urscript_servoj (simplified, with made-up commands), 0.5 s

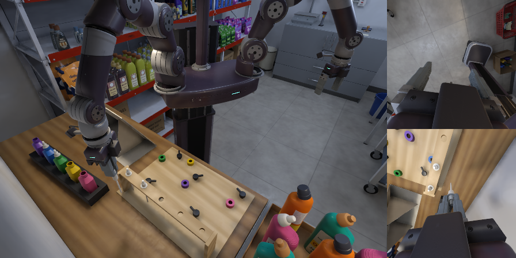R joints 46 22 29 95 2 34 -110, 330 -463 252, 1 1 -100, 89 -46 0, 13. L joints 60 16 23 105 0 36 -60, 239 499 295, 0 0 -100, 0 -100 0, 94. Torso joints 898. Base. Camera 812 -385 762, -72 29 -64, 37 93 1
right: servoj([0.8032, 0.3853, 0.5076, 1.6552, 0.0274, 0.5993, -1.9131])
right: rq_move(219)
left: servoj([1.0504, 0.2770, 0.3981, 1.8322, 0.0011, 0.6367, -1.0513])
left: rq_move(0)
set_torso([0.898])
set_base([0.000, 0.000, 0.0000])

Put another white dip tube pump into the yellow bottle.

right: servoj([1.1870, 0.4204, 0.4663, 1.5860, 0.0123, 0.6727, -2.3041])
right: rq_move(255)
left: servoj([1.0497, 0.2761, 0.3985, 1.8332, -0.0003, 0.6352, -1.0495])
set_base([0.000, 0.000, 0.0001])
